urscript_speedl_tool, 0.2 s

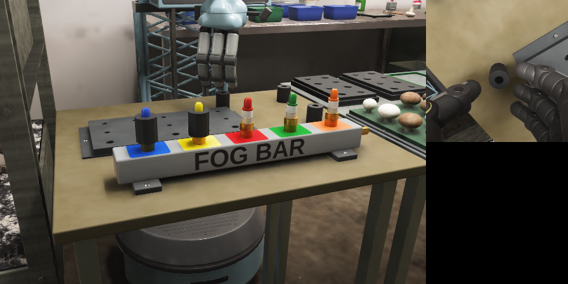R 24 216 902, 0 100 -1, -27 0 -96, 41, tips 0 -33 176, 30 31 178, 0 31 178, -30 31 178. Camera 293, 0 39 92, 100 0 0

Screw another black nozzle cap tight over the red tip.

speedl(in_tool([0.003, 0.007, 0.044, 0.00, 0.00, 0.00]), a=5)
rq_move(186)
set_thumb([0.000, 0.000, 0.000])
set_index([0.000, 0.000, 0.000])
set_middle([0.000, 0.000, 0.000])
set_ring([0.000, 0.000, 0.000])
